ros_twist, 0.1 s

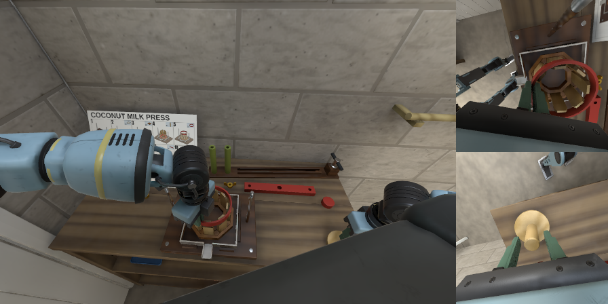R 216 -426 80, 0 0 -100, 35 94 0, 48. L 368 -1 143, -5 5 -100, 73 -68 -7, 5. Base. Head -16 45. Camera 145 -22 618, 68 -19 -71, -27 -96 0

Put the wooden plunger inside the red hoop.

right_twist: {linear: {x: 0.000, y: 0.000, z: 0.000}, angular: {x: 0.00, y: 0.00, z: 0.00}}
right_gripper: {position: 0.048}
left_twist: {linear: {x: 0.000, y: 0.001, z: -0.016}, angular: {x: 0.00, y: 0.00, z: 0.00}}
left_gripper: {position: 0.000}
cmd_vel: {linear: {x: 0.000, y: 0.000}, angular: {z: 0.00}}
head: {pan: 0.00, tilt: 0.00}
